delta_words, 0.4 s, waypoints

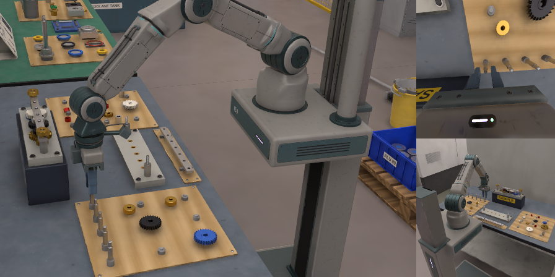R -251 802 1271, 0 100 0, 34 0 -94, 24. Base. Camera 870, 2 46 89, 100 -5 0

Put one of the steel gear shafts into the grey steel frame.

R down 25 tipaway 0 B500500500
